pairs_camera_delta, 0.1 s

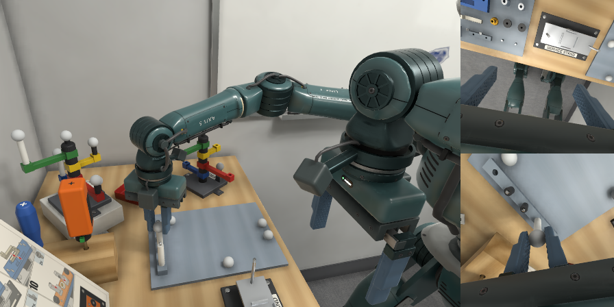R -151 152 668, -5 88 48, 98 14 -17, 22. L 140 120 389, -5 88 47, -29 -47 84, 110. Base. Camera 555, 5 -88 -47

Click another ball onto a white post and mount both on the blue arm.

R: position x=-1 y=-26 z=-7 rotation rx=+0.0 ry=+0.5 rz=+0.2 grip=-22 | L: position x=+0 y=+0 z=+0 | base forward=+0 left=+0 turn_left=+0.0
